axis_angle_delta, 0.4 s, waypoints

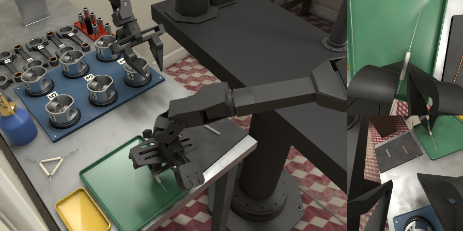R 434 -94 124, -5 65 -76, 100 4 -3, 45. L 555 130 29, 24 -15 -96, -97 1 -25, 6. Camera 714 523 659, -33 -60 -72, -86 51 -4

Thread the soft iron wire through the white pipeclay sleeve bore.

right position: 0.0 0.0 0.0; gripper: 4.5
left position: 0.0 0.0 -0.5; rotation: 0.72 0.69 -0.08 0.3; gripper: 0.1
